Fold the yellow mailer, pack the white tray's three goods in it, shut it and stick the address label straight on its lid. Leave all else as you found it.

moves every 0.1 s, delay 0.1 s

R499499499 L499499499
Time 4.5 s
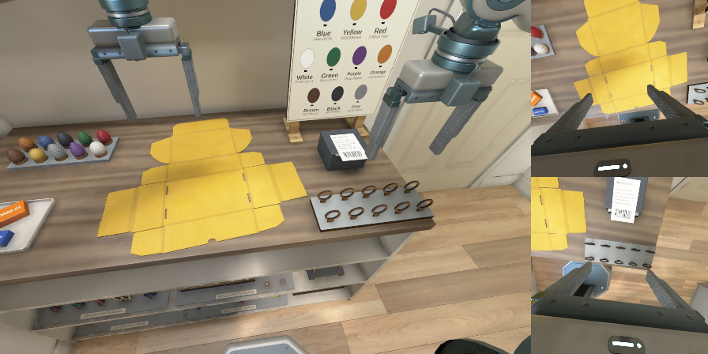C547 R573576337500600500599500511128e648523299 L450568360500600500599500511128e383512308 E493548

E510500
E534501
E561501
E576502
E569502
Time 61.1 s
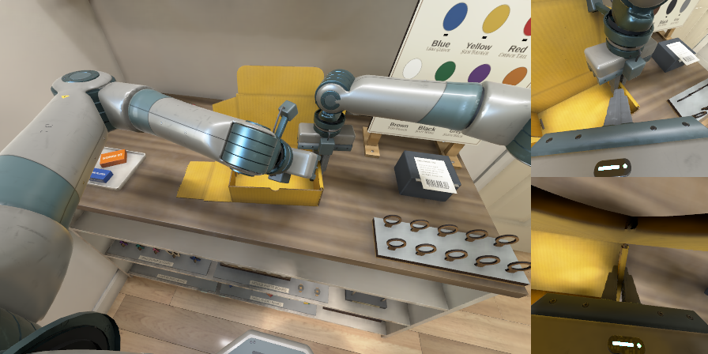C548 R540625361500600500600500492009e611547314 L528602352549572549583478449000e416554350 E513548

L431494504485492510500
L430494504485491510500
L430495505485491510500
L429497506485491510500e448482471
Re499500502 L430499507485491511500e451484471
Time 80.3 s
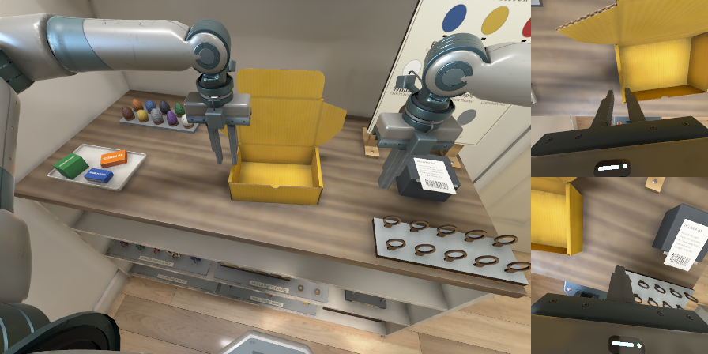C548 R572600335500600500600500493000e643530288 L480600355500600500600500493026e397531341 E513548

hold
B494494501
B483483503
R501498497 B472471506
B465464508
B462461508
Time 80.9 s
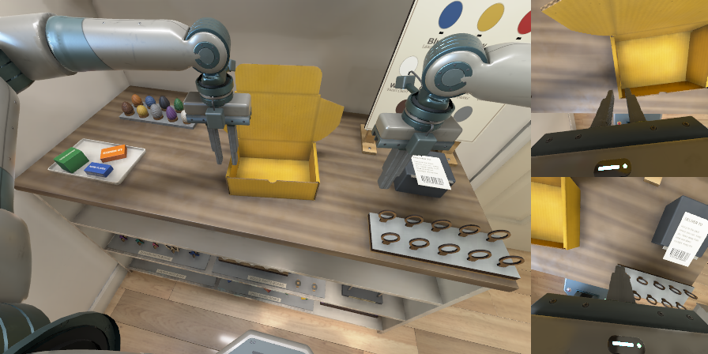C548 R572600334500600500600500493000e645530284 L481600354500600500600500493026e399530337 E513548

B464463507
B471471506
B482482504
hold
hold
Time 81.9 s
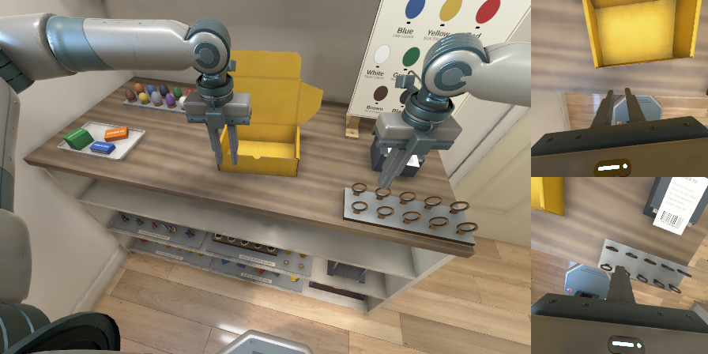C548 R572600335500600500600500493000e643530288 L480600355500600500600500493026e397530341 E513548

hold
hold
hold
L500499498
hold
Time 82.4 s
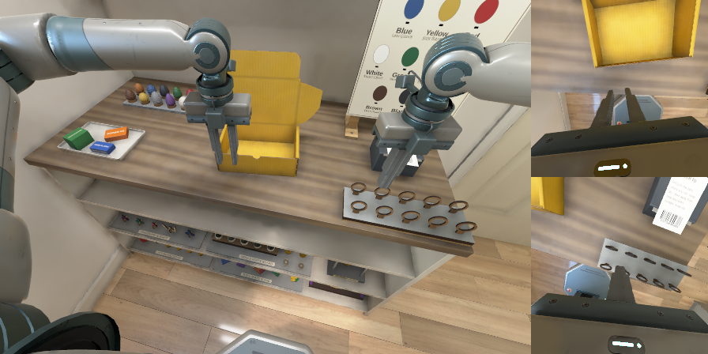C548 R572600335500600500600500493000e643530288 L480600355500600500600500493026e397531341 E513548

hold
R497499506500494500510 L487500511501501500503
R494499512500488500509 L474500523501503500505
R492499517500483500500 L460501536502504499500
R490499519500481500503 L453501542502505499503
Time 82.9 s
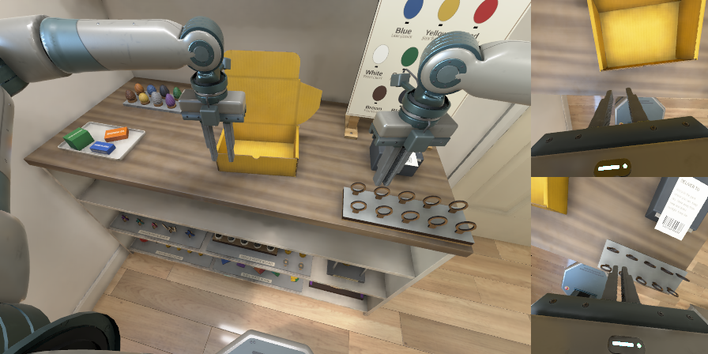C548 R570600338500600500600500503008e640530290 L474601361500600501600500491031e392532338 E513548

R491499520500481500500 L450501545503505499500
R491499520501481500506 L450501545503505500504e477506485
R492499520501481500500 L449501544503506500500e478506485
R491499519501481500504 L447501542503506500503e481504486
R492499519500481500500 L444500538503505500500
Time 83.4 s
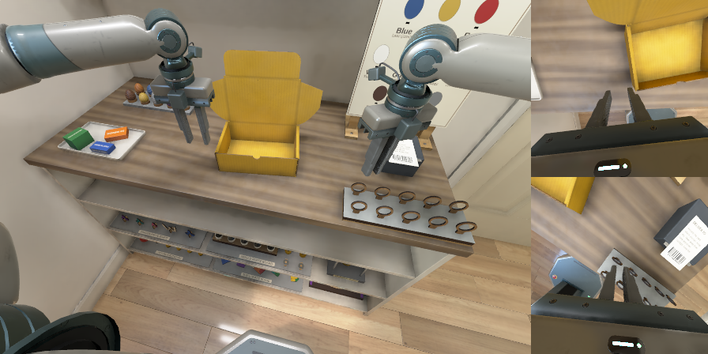C548 R567600347500600500595500530019e635532296 L454601380502600504598499483041e381535331 E513548

R491499519500481500504 L442500533503505500503
R492499520500481500500 L439500527503505500500
R492499520501481500503 L437500521503505500503
R492499520501481500500 L435500516503505500500
R492499519501481500504e484501513 L435499512503505500503e476504475
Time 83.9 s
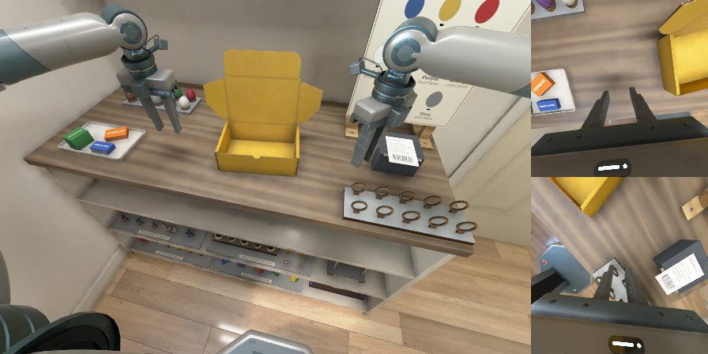C548 R564600355500600500584500555026e630533301 L429602392503600507597499475047e371538323 E513548

R492499519501481500500e483500513 L434498510503505500500
R492499519501481500504 L434498509503505500503
R492499519501481500500 L434498509503506500500
R492499520500481500504 L433499509503506500503
R492499520500481500500 L433499509503505500500
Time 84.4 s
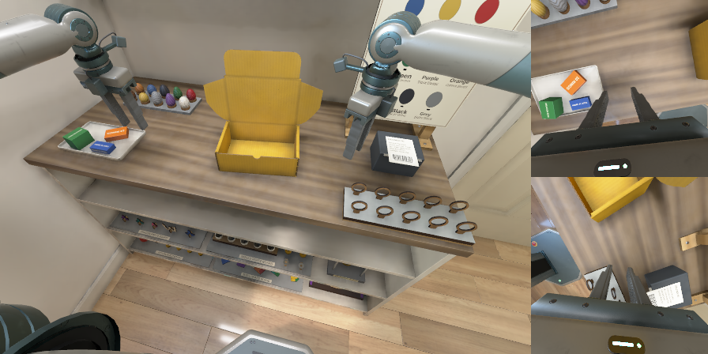C548 R560600364500600500565500576038e623533306 L401602397505599510595499468056e362540313 E513548

R492499520500481500503 L433499509503505500504
R492499519501481500500 L434498509503505500500
R492499519501481500504 L434498508503505500503e495499493
R492499519501481500500 L434498509503505500500
R492499519500481500504 L434499509503505500500
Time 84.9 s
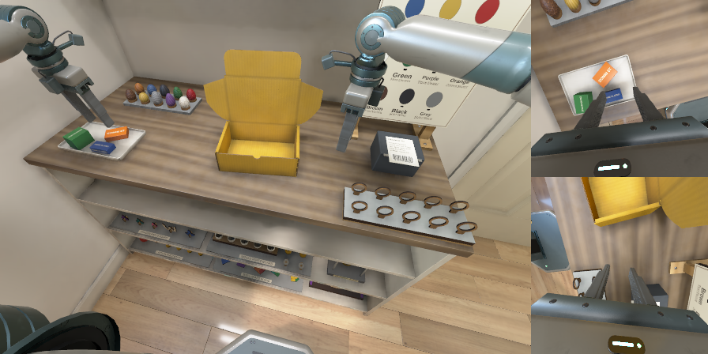C548 R557600372500600500543500591045e616534311 L374602401507599513592499461063e358541307 E513548

R492499519500481500500 L436504509503505500500
R492499519500481500504 L440511508502505500500
R492499519501481500500 L453523506
R493499518501482501500 L467530503501501501503
R495499513501487501500 L483526501
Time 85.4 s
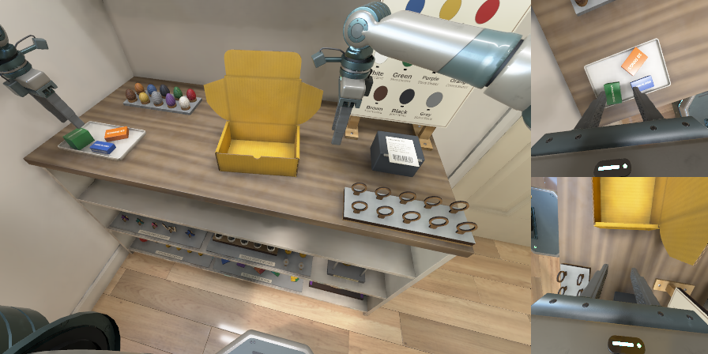C548 R553600381500600500517500599053e609536315 L351608405509599515589499455066e360544310 E513548

hold
R500498501501497500500 L499503499501500501500
L501499499
R501499499
Re496498502
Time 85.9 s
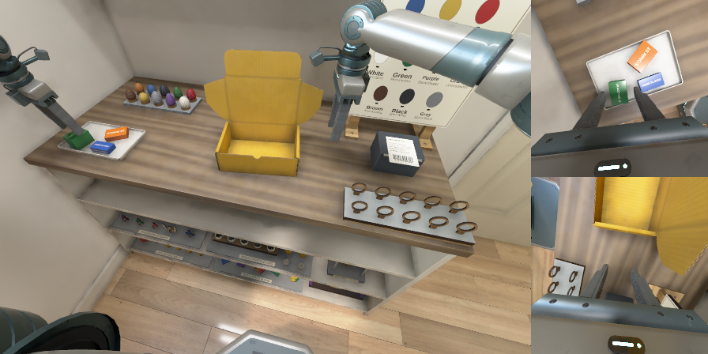C548 R553600383500600500510500600053e607536316 L349612405508598516590500455066e360545310 E513548

hold
hold
hold
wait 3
R502498498 L501497499
hold
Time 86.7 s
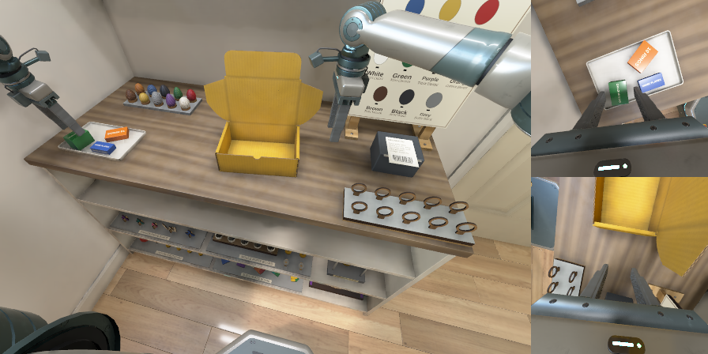C548 R553600383500600500510500600053e607536316 L349613405508598516590500455066e360545310 E513548

hold
hold
hold
L500511499500501500497
L500523500
L500533500500501500497
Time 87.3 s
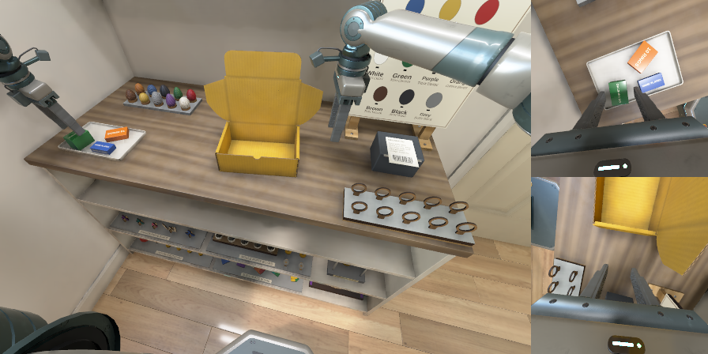C548 R553600382500600500510500599053e607535316 L349614405508598516589500455063e360547311 E513548

L500533499
L500523499
L500511498
hold
L501499498500500500497
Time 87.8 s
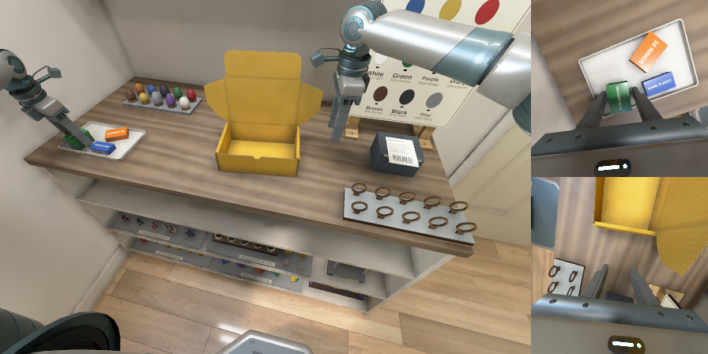C548 R553600382500600500510500599053e607535316 L349625405508598515589500454061e361550311 E513548

hold
L501498499500500500497
hold
L501498499500500500497
hold
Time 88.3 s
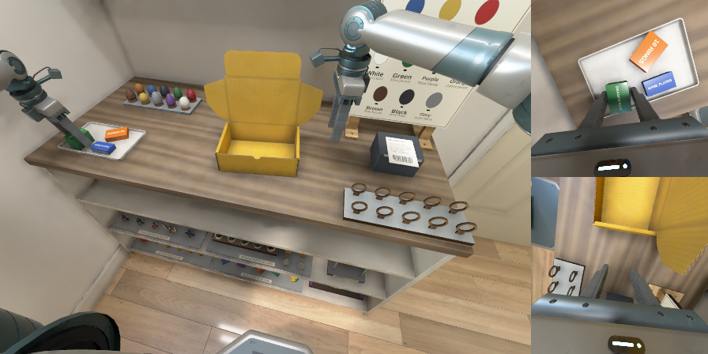C548 R553600382500600500510500599053e607535316 L349625405508599515589500454052e361550311 E513548

L501498499500500500497
hold
L501498498500500500497
hold
L501498498500500500497
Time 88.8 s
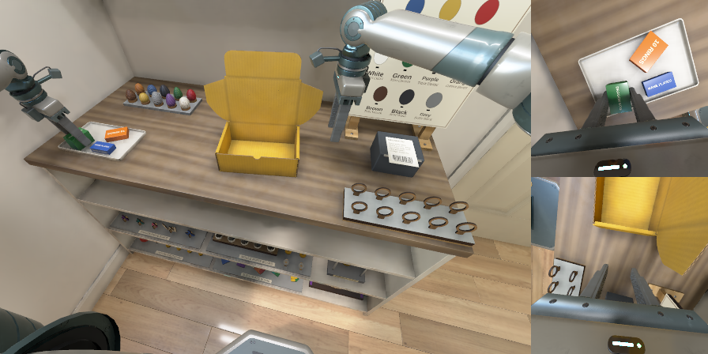C548 R553600382500600500510500599053e607535316 L349625405508599515589500454046e361550311 E513548

hold
L501498499500500500497
hold
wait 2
L501482499
L502464499
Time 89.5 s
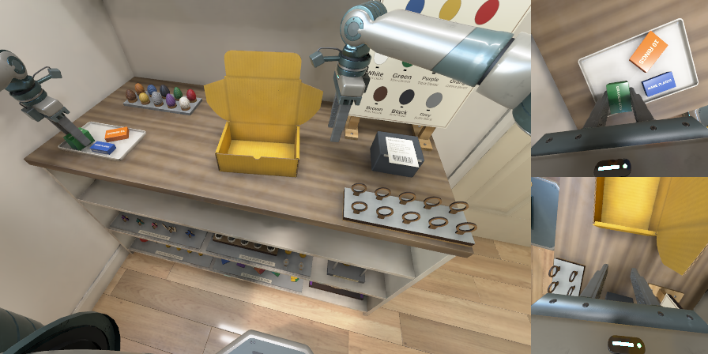C548 R553600382500600500510500599053e607535316 L349624405508599515589499454043e361550311 E513548

Re497501501 L505446498e500480499
L511439496
L527445494500499500500
L544458492500497500500
L558476490500496500500
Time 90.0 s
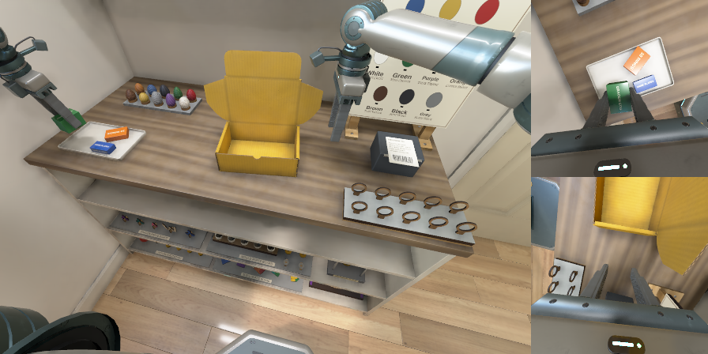C548 R553600382500600500510500599053e607535316 L356603404508598515590500456043e359542309 E513548

L566488489500496500500
L569495488500496500500e498499496
L570498487500496500500e501497501
L571499487500496500500e504495505
L571499487500496499500
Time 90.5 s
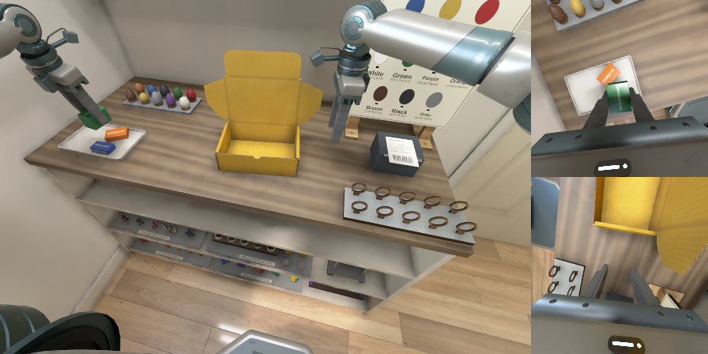C548 R553600382500600500510500600053e607535316 L383600400506598517592501461043e357541306 E513548

L571499488500495499500
L571499488499495499500
L571499488499496499500
L571499488500496499500
L570499488500496499500
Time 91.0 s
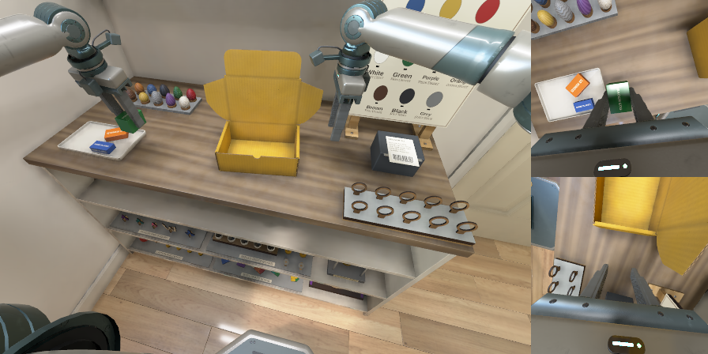C548 R553599382500600500510500599053e607535316 L412600395505598517595501467043e362540312 E513548

L570499488500496499500e523493527
L570499488500496499500e527493530
L570499488500496500500e530491531
L570499488500495500500e534493533
L570499488500495500500e538492534
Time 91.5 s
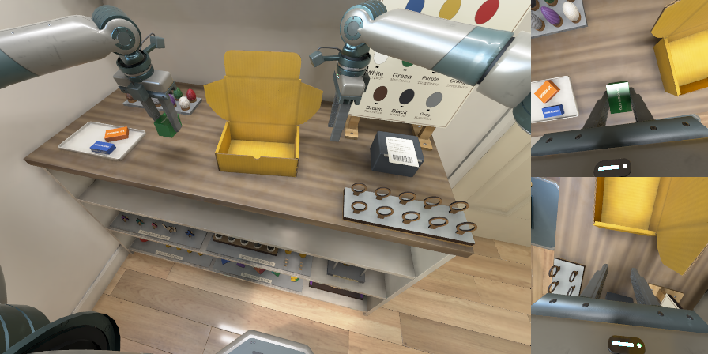C548 R553600382500600500510500599053e607535316 L440600390504598517596501474043e372537324 E513548

L570498489500495499500
L570498489500496499500
L570498489500496499500
L570499489500496500500
L571499489500496500500e553494531
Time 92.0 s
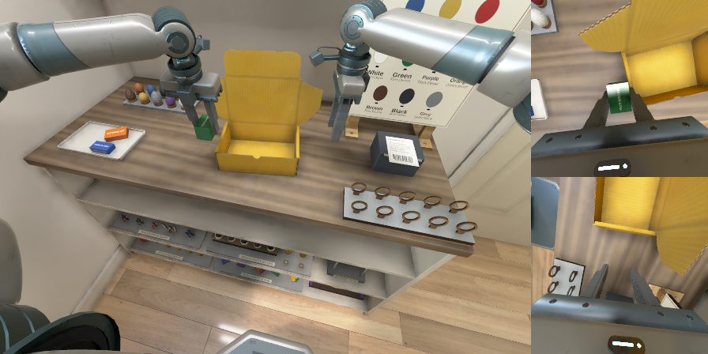C548 R553599382500600500510500599053e607535316 L468600386503598517598501480043e390534337 E513548

L570499489500496500500e556493529
L570499490500496499500e560493527
L570499490500495499500e560495524
L570499490500495499500
L568500490500496500500
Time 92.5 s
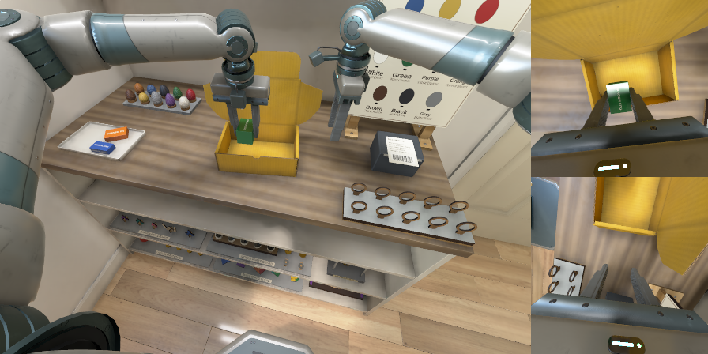C548 R552600382500600500510500599053e606535316 L497601382502599517599500487043e414531348 E513548

L557505491500497500500
L543511493501498500500
R500499499 L524510495
L511506497
hold
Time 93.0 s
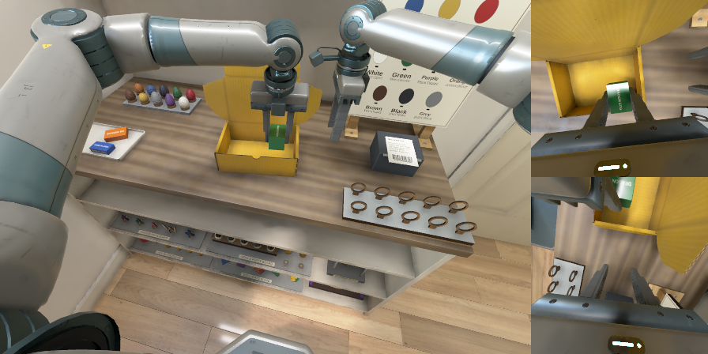C548 R552600382500600500510500599053e606535316 L513604380501598518599501490043e429533352 E513548

L500500499500500499500
L500499499
hold
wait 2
L499499499
hold
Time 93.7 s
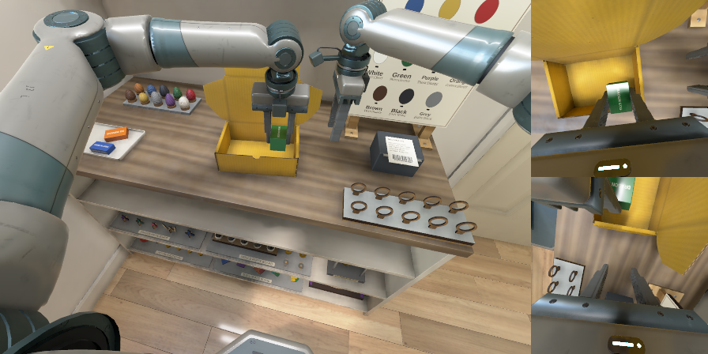C548 R552600382500600500510500599053e606535316 L514604380502598517599500490043e429533352 E513548

hold
L500499499
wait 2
L500512499
L500526499e503513502
L500541499
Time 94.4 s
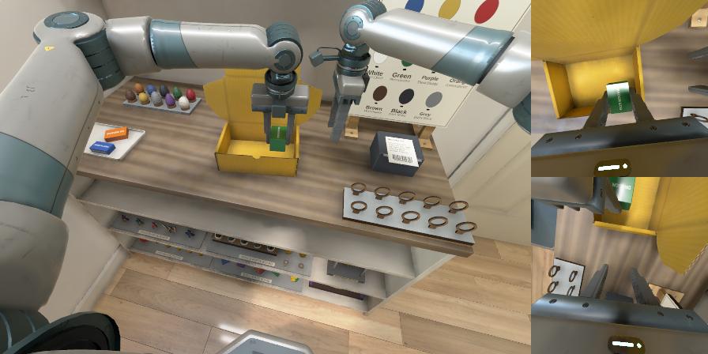C548 R552600382500600500510500599053e606535316 L513607380502598517599500490043e429535352 E513548

L500547499
L500544498
L500535498500500500511
L500522498
hold
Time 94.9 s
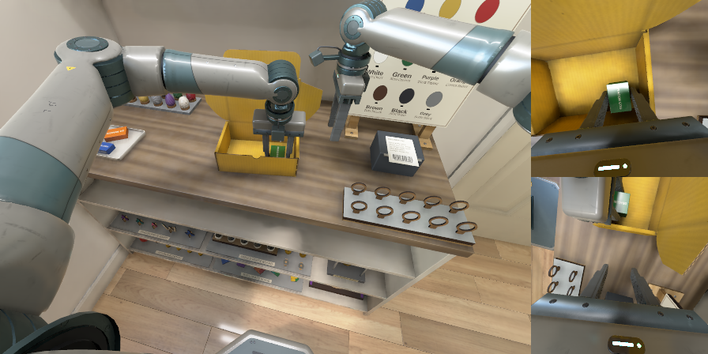C548 R552600382500600500510500600053e606535316 L514624380502598517599500490054e430544353 E513548

hold
hold
hold
L500480500
L500462500e501478499
L500443499
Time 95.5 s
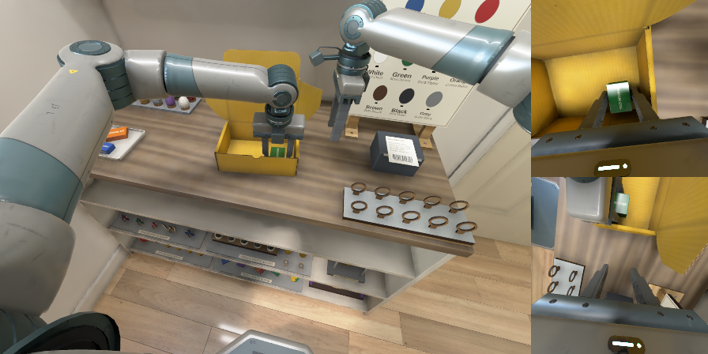C548 R552600382500600500510500599053e606535315 L514620380502598517599500490054e429542352 E513548

L497438498
L486446500
L471461502500500500504
L453479504500501501500
L440490506500502500505e450498486
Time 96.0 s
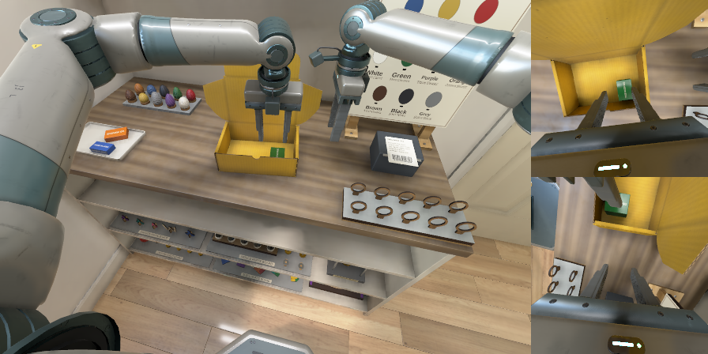C548 R552600382500600500510500599053e606535316 L506601381502598518599500489058e421532350 E513548

L433497506e443502482
L430499507500502500503e440503478
L430499506
L430499506500502501503
L430500506500502501500
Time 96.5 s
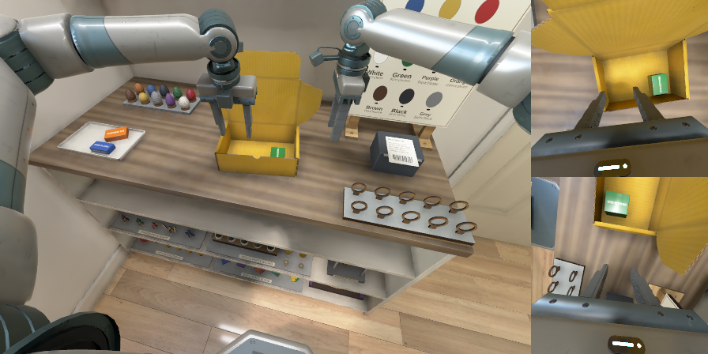C548 R552600382500600500510500599053e607535316 L478600384503598518599500487067e397533341 E513548

L430500507500502501500
L430500507500502500500e455507470
L430499507500502500505e458506469
L431499506500502500500e459506467
L431499506500502501503e463507468
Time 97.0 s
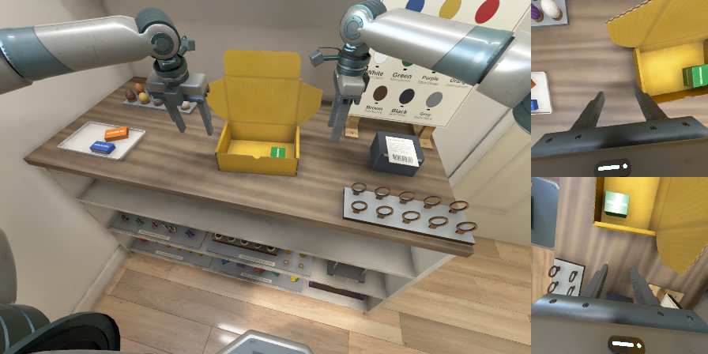C548 R553600382500600500510500600053e607535316 L449601388503598517599500483072e377536328 E513548

L431499506500502501500e467508469
L430499507500502501503e470509470
L430500507500502500500e473509471
L430499507500502500503e475507471
L430499506e479505474
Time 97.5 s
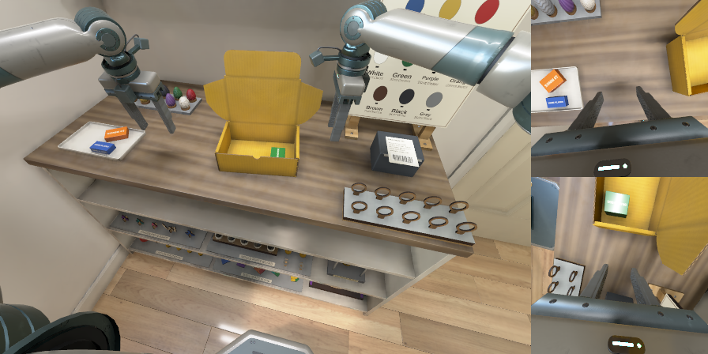C548 R553600383500600500510500599053e607535316 L420601391504599517598499480081e363539314 E513548

L431499506501502501500
L431499506501502501500
L431500507500502501505
L430501507500502501500
L432504507500502501500
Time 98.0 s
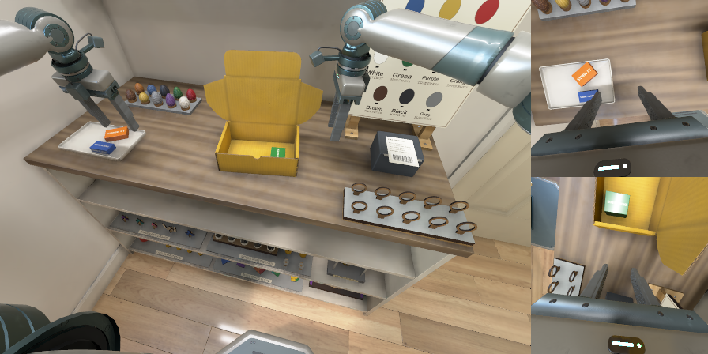C548 R553600383500600500510500599053e607535316 L392601395504599517597499477086e356542305 E513548

L437515505
L445528504501501501500
L461541503
L476545501e500509500
L490534500
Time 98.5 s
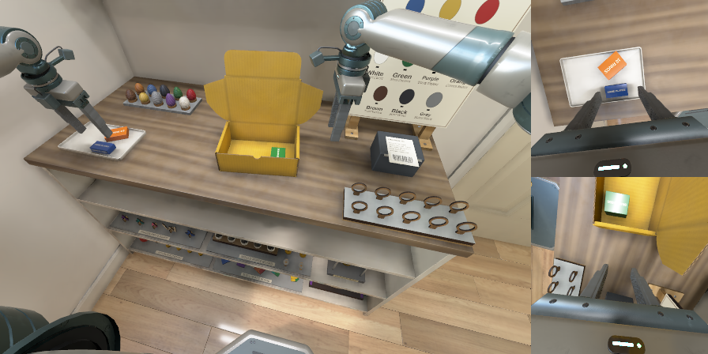C548 R553600383500600500510500599053e607535316 L371614397505598517597500475086e354546301 E513548

hold
L500505499
L501500499500500500500
hold
L501498499
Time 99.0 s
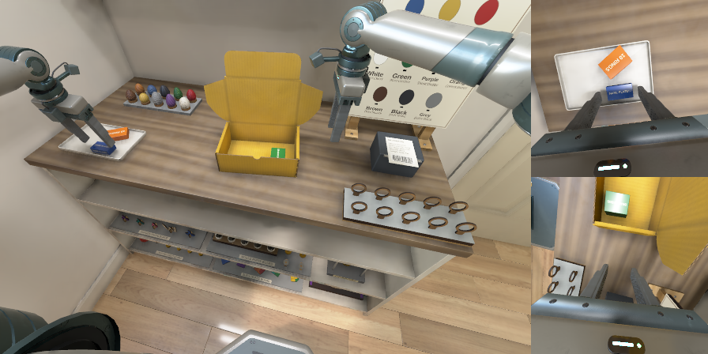C548 R553600383500600500510500599053e607535316 L370619397504598517597500476086e354547301 E513548

L501502498500500500497
L501509497500499500500
L500516497500498500500
L500519498500498500497
L500515498
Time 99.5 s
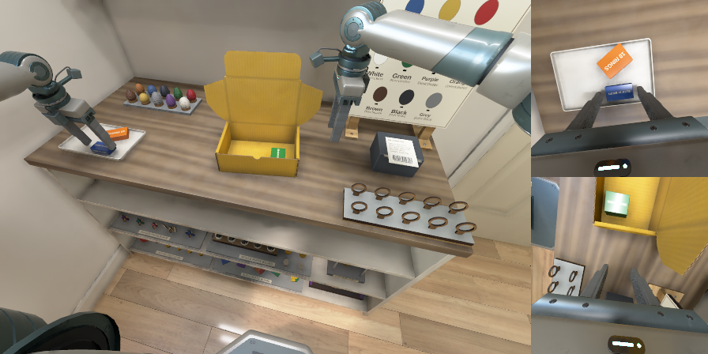C548 R553600383500600500510500599053e607535316 L370623397504599517597500477080e354548301 E513548

L501508499
hold
L501499499
L501499499500500500497
hold
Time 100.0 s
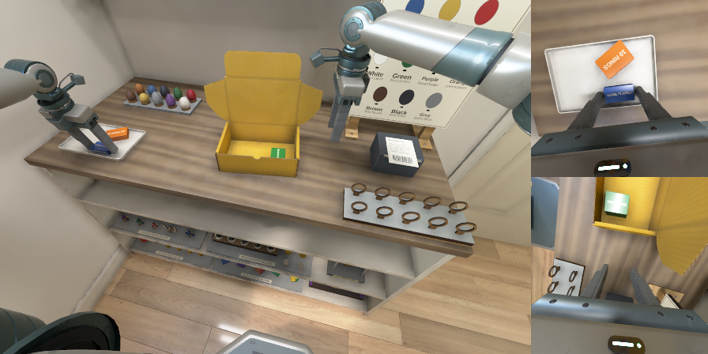C548 R553600383500600500510500600053e607535316 L370626397504599517597500477077e354548301 E513548

L501499499500500500497
hold
L500498498500500500497
hold
L500498499500500500497
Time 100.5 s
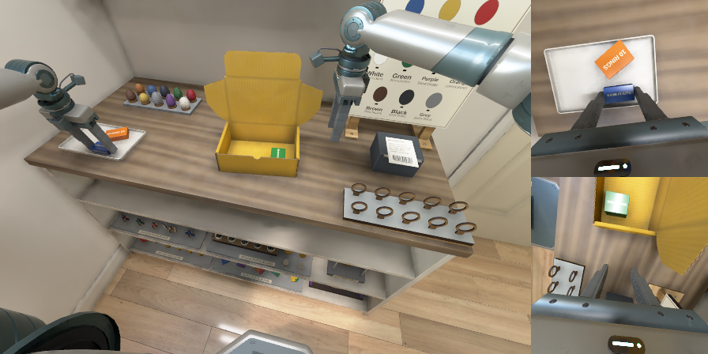C548 R553600383500600500510500599053e607535316 L370626397504599516597500477071e354548301 E513548

L501498499
L501498499501500500497
hold
L500498499500500500497
hold
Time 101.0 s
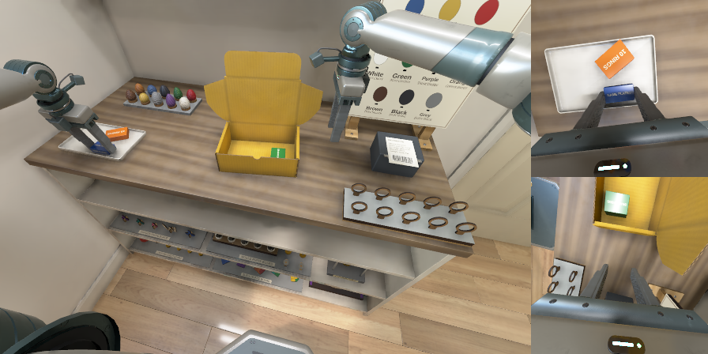C548 R553600383500600500510500599053e607535316 L370626397504598517597500477065e354548301 E513548

hold
hold
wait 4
L502498498
hold
hold
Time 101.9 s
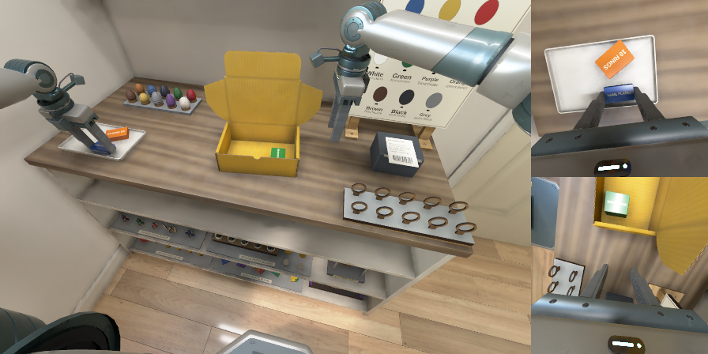C548 R553600383500600500510500599053e607535316 L370626397504599516597500477065e354548301 E513548

hold
L500482499
L501465499
L505447499
L511440497
L527446495e504485505
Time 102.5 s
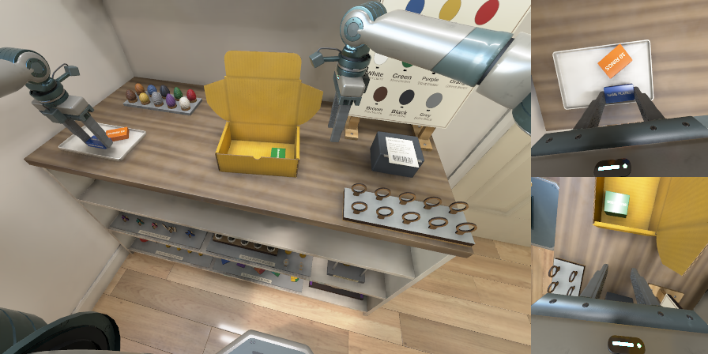C548 R553600383500600500510500599053e607535316 L371615397504598517597500477065e354546301 E513548

L543459493500499500500
L557475491500498500500
L564487490
L568495489500498500500
L569498489500498500500
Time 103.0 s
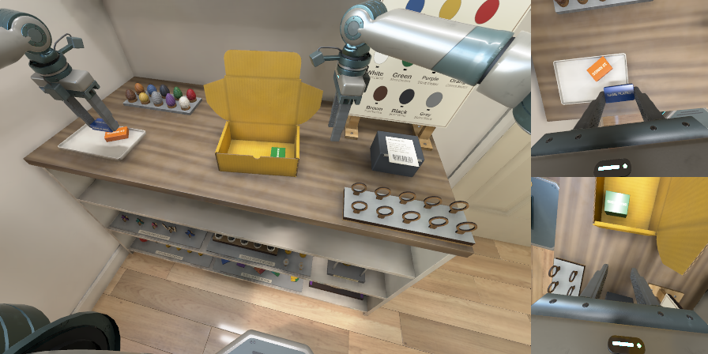C548 R553600383500600500510500600053e607535316 L390601394504598517598500479065e356542304 E513548

L570499489500498500500e515494522
L569500488500498500500e518492525
L569499488500498499500
L569499489500498499500
L569499489500498499500
